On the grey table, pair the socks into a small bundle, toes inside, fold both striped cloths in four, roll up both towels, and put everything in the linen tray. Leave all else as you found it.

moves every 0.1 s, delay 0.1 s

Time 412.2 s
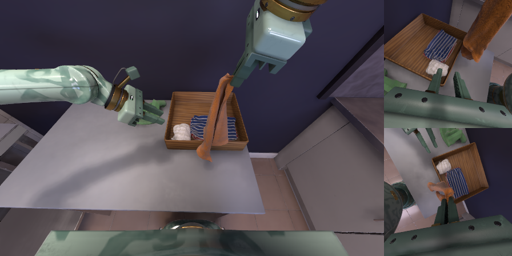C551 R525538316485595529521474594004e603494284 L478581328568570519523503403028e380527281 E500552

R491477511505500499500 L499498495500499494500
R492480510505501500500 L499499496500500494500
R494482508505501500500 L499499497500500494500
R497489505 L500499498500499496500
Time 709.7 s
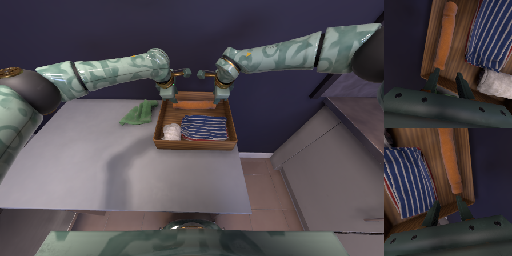C551 R530598375495591540501460591039e582522307 L484597375516590541499541409040e418542309 E500552

B500532500
B500541500
B500548500
B500554500
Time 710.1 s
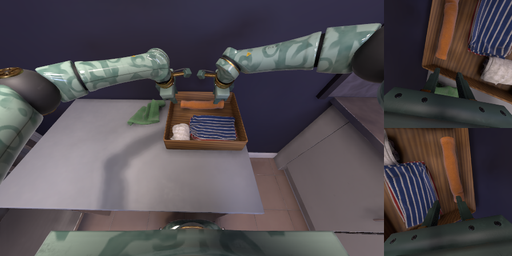C551 R530598375495591540501460591039e582522307 L484597375516590541499541409040e418542309 E500552

B500558501
B500561501
B500563500
B500563500
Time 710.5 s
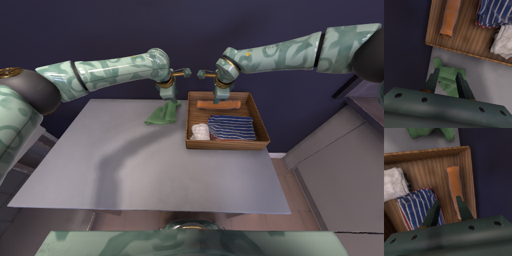C551 R530598375495591540501460591039e583522307 L484597375516590541499541409040e419542309 E500552

B500561500
B500557501
B500552500
B500545500
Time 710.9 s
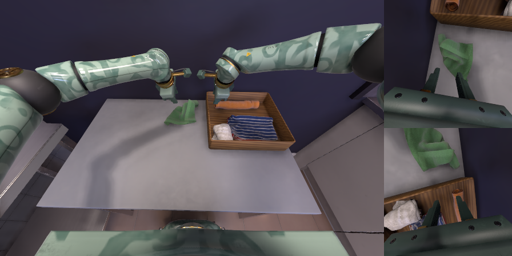C551 R530598375496591540501460591039e583522307 L485597375516590541499541409040e419542309 E500552

B500538500
B500530501
B500521500
B500510500
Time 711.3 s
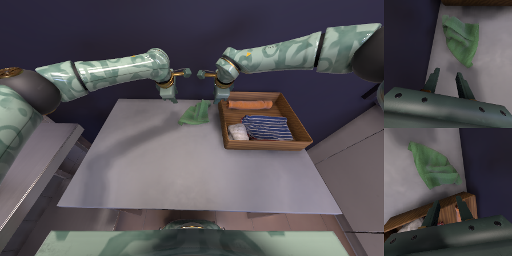C551 R530598375496591540501460591039e583522307 L485597375516590541499541409040e419542309 E500552

hold
hold
hold
hold
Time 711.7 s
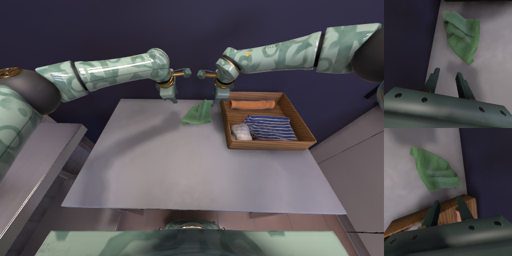C551 R530598375495591540501460591039e582522307 L484597375516590541499541409040e418542309 E500552

hold
hold
R502499498 L502500498501500500497
R510498493499500500500 L506504491503500500500
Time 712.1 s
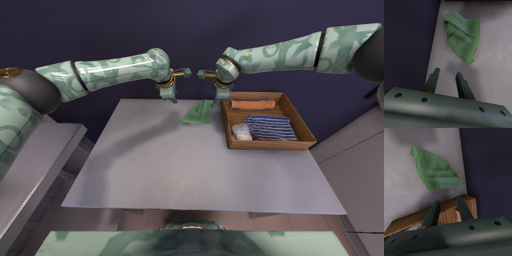C551 R530598375495591540501460591039e583522307 L484597375516590541499541409040e419542309 E500552

R520496488497500500500 L512509482506500500497
R529494483496500500500 L518512475508500500500
R533493480496500500500 L521513472508501500500
R534494479496500500500 L522514472508501500500
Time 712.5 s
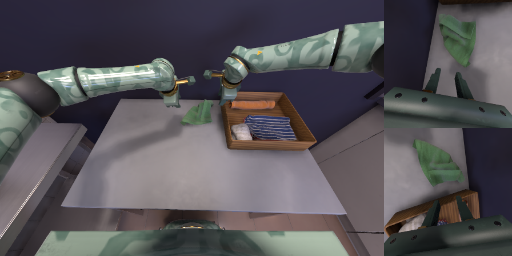C551 R538596370495593538501462593039e590519304 L489601369516587547499548412035e418543308 E500552

R532494480496500500500 L523516473508500500495
R528496482497500500500 L523517479508500500500
R523497483497500500500 L523517486508500500500
R516499486496500500500 L524518493508500500500
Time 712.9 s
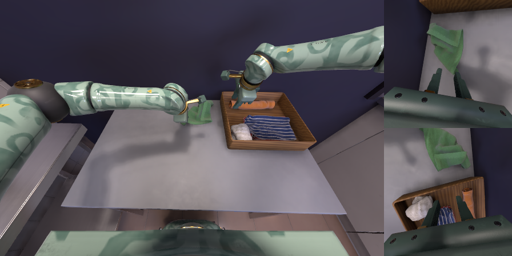C551 R551594362495594533501467594039e603517297 L498607359516580557499558419030e421549309 E500552

R512500489 L525519499508500500500
R509501491497500500500 L526520503508500500500
R508502491497500500500 L527520504508500500497
R507502492 L524518503508500501497
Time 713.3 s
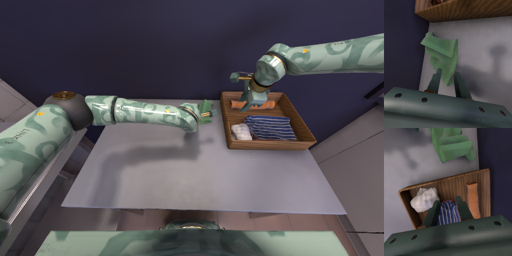C551 R557594357495596529501471596039e608516293 L509616358516573566499567426030e431557309 E500552

R505501494498500500500 L519514503508500501500
R503500496 L511508502505500500500
hold
hold
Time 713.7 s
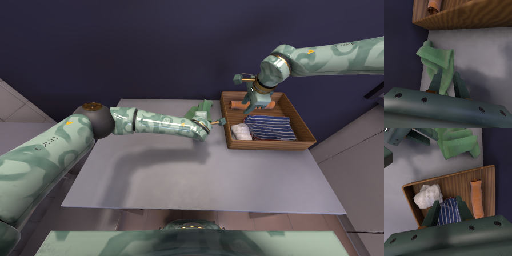C551 R559595355495596526501474596039e609517292 L517622359515567573499574433027e441564308 E500552

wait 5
L499500500
hold
hold
hold
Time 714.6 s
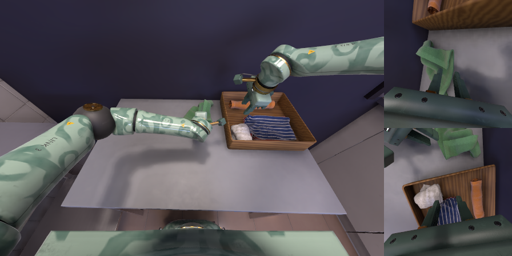C551 R559595355495596526501474597039e610517292 L517622359515567573499574433027e440564308 E500552

L500501503494499501500e505491503
L501502507487499502503
R500500500 L502501510483499503500
L502502510482499502500
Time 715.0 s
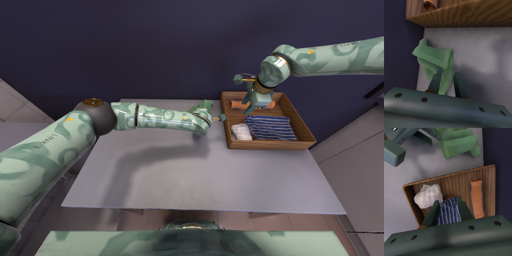C551 R559595355495596526501474597039e610517292 L517623361513575565498566424030e442561309 E500552

L501502511483498502500
L501502512483498502500
L502502512483499502500
L502502512483499502500
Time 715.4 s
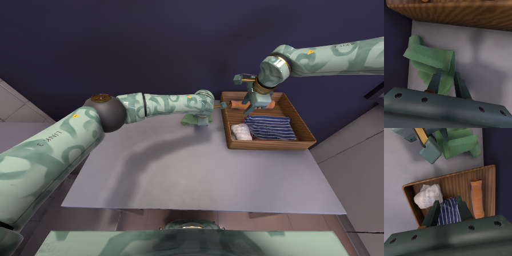C551 R559595355495596526501474597039e610517292 L518624366509590544498544410030e450558309 E500552

L502501510484499502503
L501501508485499502500
L500501503490499501500
L499500500496499501500
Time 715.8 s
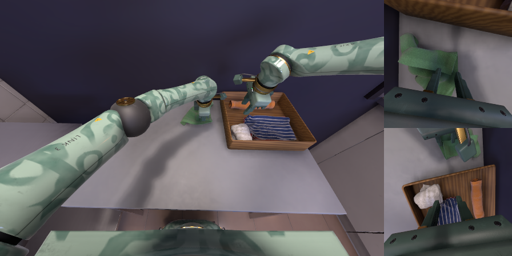C551 R559595355495596526501474597039e609517292 L519625370506597522498522402033e466557306 E500552

hold
hold
L499500500
hold
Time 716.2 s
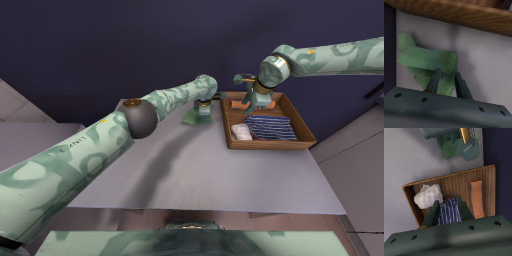C551 R559595355495596526501474597039e610517292 L519625370505598520499520402033e471557304 E500552

hold
hold
L500504500499501496500
L501509500498501492500
L500512500497501491500
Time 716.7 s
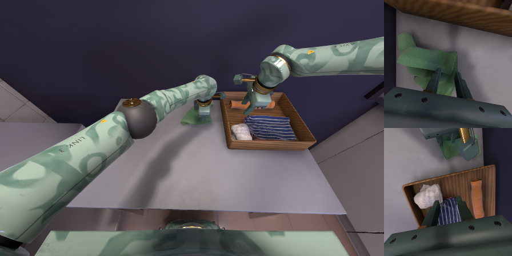C551 R559595355495596526501474597039e609517292 L519626370507598520498520402033e469558304 E500552

L501512500497502491500
L501511500497502490500
L501507501497502491496
L500504501498501494500
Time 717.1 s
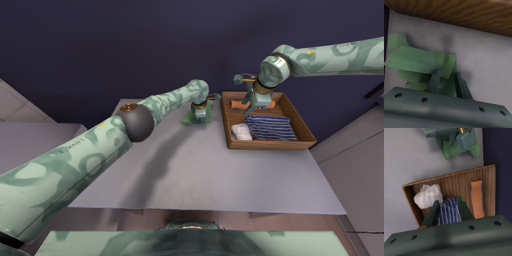C551 R559595355495596526501474597039e609517292 L519631370521597515499516401033e467561304 E500552

L501501501500500498494
L500500501
L500500501501500500495
L500500501
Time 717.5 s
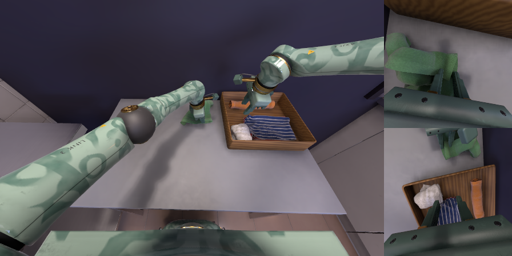C551 R559595355495596526501474597039e610517292 L519632371526596514499514401024e468562304 E500552

L499500502501500500495
L500500502
L500501502501500500496
hold
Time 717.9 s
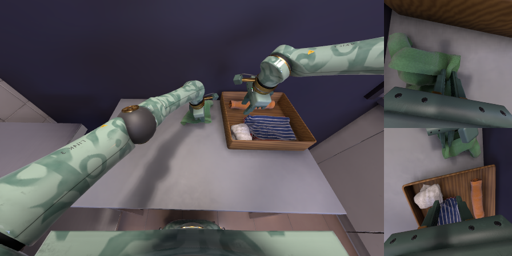C551 R559595355495596526501474597039e610517292 L519632372526595515499516401014e470561303 E500552

L500501501501500500496
L499501501
L499501501500500500495
L500501501500500500495
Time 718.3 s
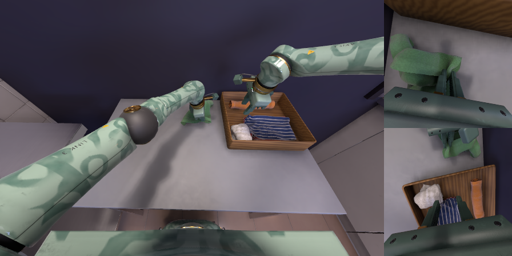C551 R559595355495596526501474597039e610517292 L519632373526595516498517401009e470561303 E500552

L500501500e499501500
Le494502502
L499500500
L499497500501500501500
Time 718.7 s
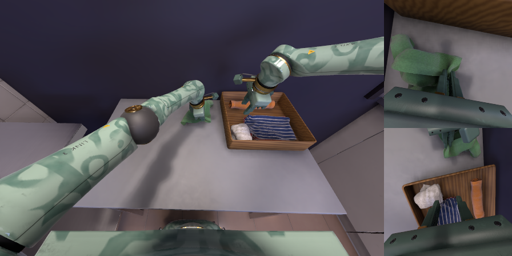C551 R559595355495596526501474597039e610517292 L519632373526595516498517401007e471561303 E500552

L498493498502500501500
L496487497
L495483496501499500500
L496482496502499501500
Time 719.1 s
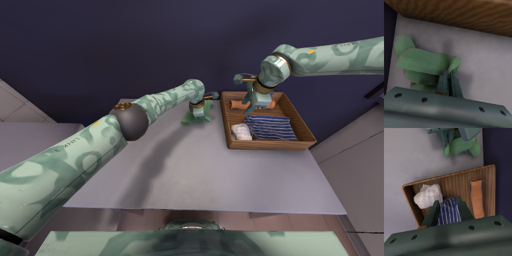C551 R559595355495596526501474597039e610517291 L518629372525595518498519402006e462561306 E500552

L496485496
L497491498
hold
hold
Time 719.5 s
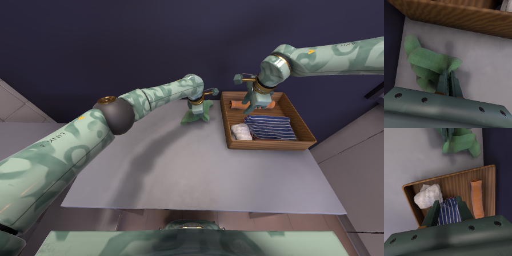C551 R559595355495596526501474597039e610517292 L517623371524595520499521402006e455559308 E500552

hold
hold
hold
L502508501
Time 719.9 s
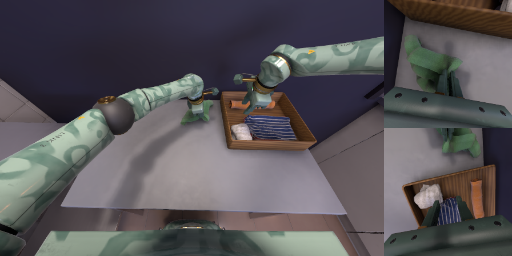C551 R559595355495596526501474597039e610517292 L517623371524595519499520402006e455559308 E500552

L504515503499501499500
L505517503498500499500
L504514502498500499505
L502509500499500499500
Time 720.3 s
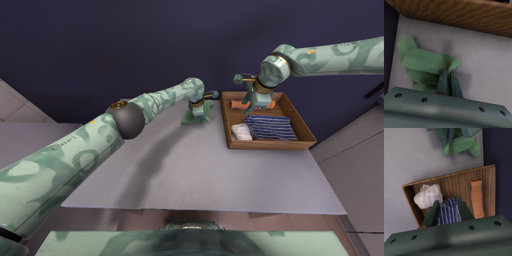C551 R559595355495596526501474597039e610517292 L518629372525595517499518402010e461561306 E500552

L500503499500500499503
L499500499500500500500
hold
hold
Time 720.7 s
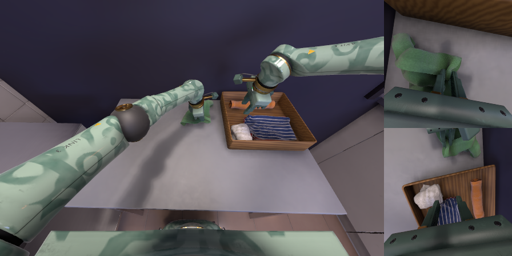C551 R559595355495596526501474597039e610517292 L519630372526595516498517401015e465562305 E500552

L500500499
hold
L500500499500500500495
L500499500
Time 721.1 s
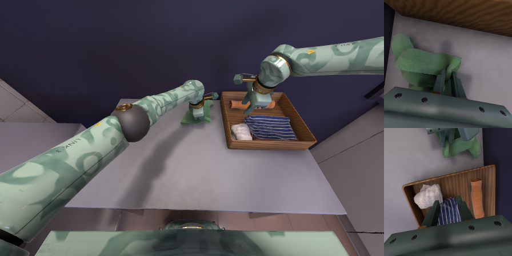C551 R559595355495596526501474597039e610517292 L519631372526595516498517402015e465562305 E500552

L500499501500500500496
hold
L500500502
L500500502
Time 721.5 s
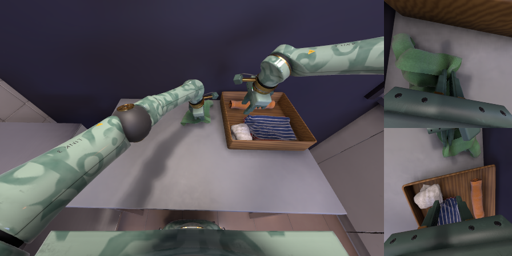C551 R559595355495596526501474597039e610517292 L518631373526595516498517401009e466561305 E500552

hold
hold
L500499500
L499495500501500500500
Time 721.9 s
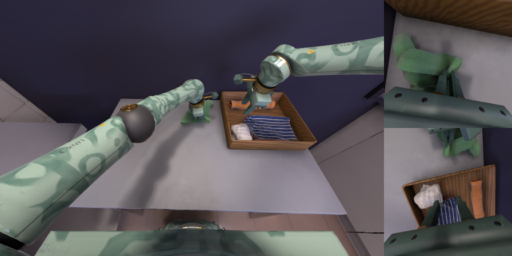C551 R559595355495596526501474597039e610517292 L519631373526595516498517401009e468561304 E500552

L497491498
L493486496502500501500
L492482495
L492481495501500501500
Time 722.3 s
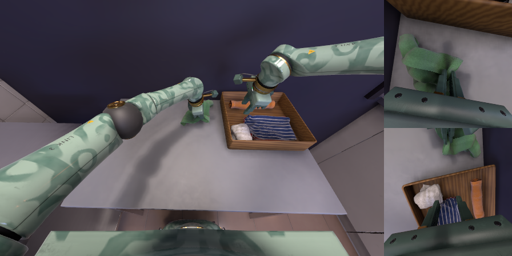C551 R559595355495596526501474597039e610517292 L517626372525595518498519402009e460561306 E500552

L494483495501499501500
L497490497
hold
L500500499
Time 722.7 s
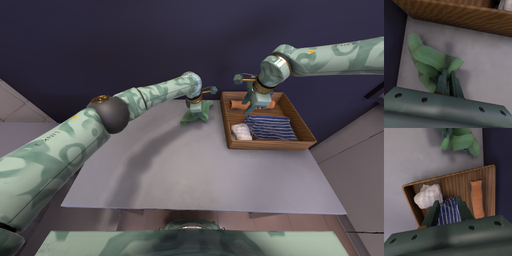C551 R559595355495596526501474597039e610517292 L515621371524595520499521402009e451558309 E500552

hold
hold
L501503505501501499500
L502507510502501499500
L502508512503500499500
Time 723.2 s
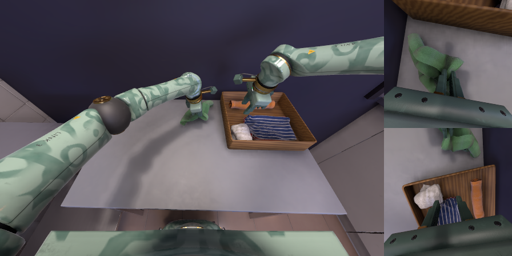C551 R559595355495596526501474597039e610517292 L515622372525595520498521402009e452559309 E500552

L501506510503500499504
L500503506
L500500502501500499512
L499497500
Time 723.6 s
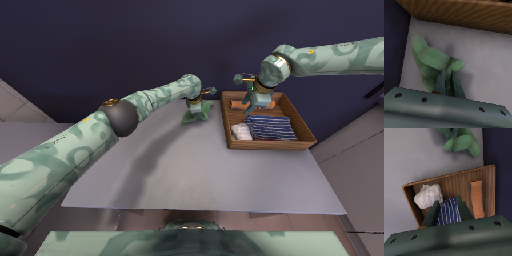C551 R559595355495596526501474597039e610517292 L516624376526594523498524403025e457560307 E500552

L497495499500500500500
L493487495498500502500
L487480491496499503505e482486506
L481476487496499504500
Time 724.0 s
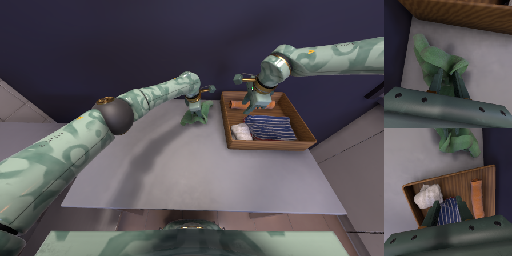C551 R559595355495596526501474597039e610517292 L514621375525595521498522403031e454559308 E500552

L477479484495499504500
L475491484493499504500
L476503484492500504500
L476513484492500505500
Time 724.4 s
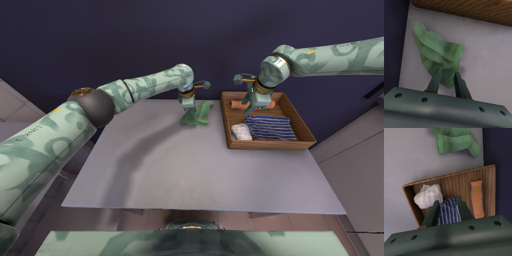C551 R559595355495596526501474597039e610517292 L504615369519597514499515401031e443554310 E500552

L476518485492500505500
L477518487491499505500
L482516488492499504500
L489509493495500503500
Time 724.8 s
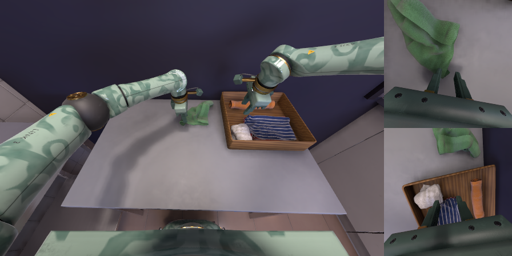C551 R559595355495596526501474597039e610517292 L494622363512599502499503400031e439557310 E500552

hold
L500499499
hold
L500500499
L500505498502500501500
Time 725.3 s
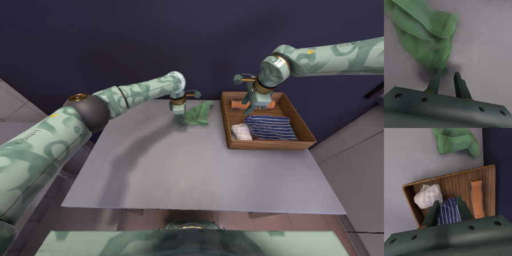C551 R559595355495596526501474597039e610517292 L493624362510599500498500400031e438558310 E500552

L500511497505500502500
L501514496506500502500
L500515496506500502500
L500513496506500502500
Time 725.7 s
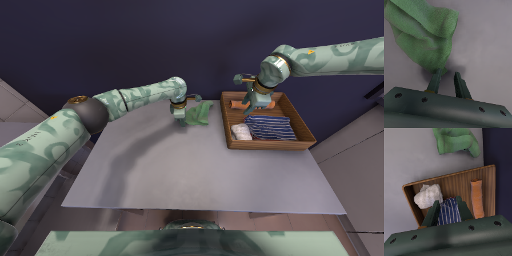C551 R559595355495596526501474597039e610517292 L493628361508600505498505400031e437560309 E500552

L500510497505500502500
L500506500
L500503504501500501500
L500502506
